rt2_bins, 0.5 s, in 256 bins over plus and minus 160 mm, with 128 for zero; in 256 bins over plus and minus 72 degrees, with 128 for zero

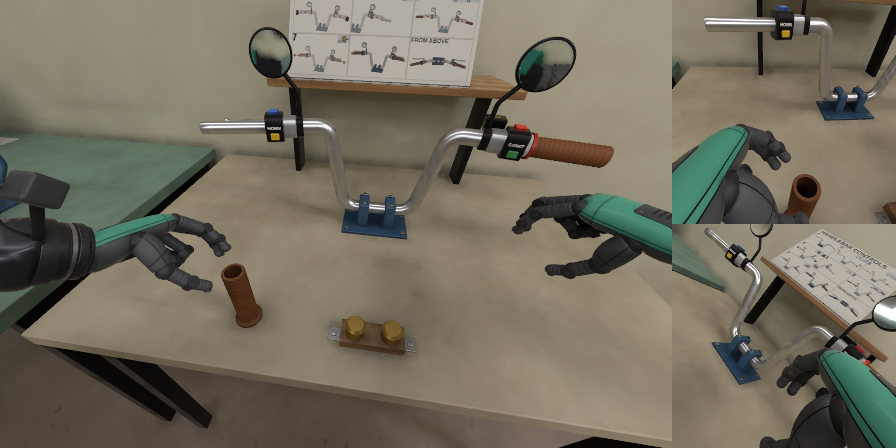R 423 -340 178, 43 17 -89, 83 32 46, 54, tips 15 12 124, 23 81 125, 6 81 125, -10 41 66, -22 40 59. L 455 146 143, -3 -64 -77, -100 5 0, 55, tips 15 -13 125, 23 -84 126, 7 -83 125, -10 -41 65, -21 -39 59. Base. Head -6 26. Camera 196 -9 428, 77 -9 -64, -10 -100 2

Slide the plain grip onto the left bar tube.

0 128 128 128 128 128 128 114 128 128 128 128 128 128 128 128 128 128 128 128 128 128 128 128 112 92 128 128 129 105 127 137 129 128 125 128 128 125 129 128 128 129 128 128 130 128 128 128 128 128
